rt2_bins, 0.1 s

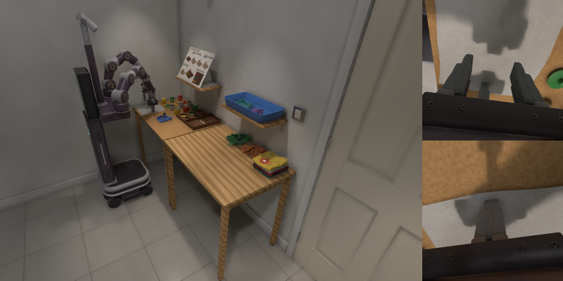R 411 111 13, 1 6 -100, -100 0 -1, 0. L 412 230 103, -1 -1 -100, 100 0 -1, 58. Base. Camera -306 -2020 951, 48 72 -50, 84 -54 2

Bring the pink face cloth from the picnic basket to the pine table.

0 128 127 136 128 128 128 214 128 127 129 128 128 128 97 128 128 128
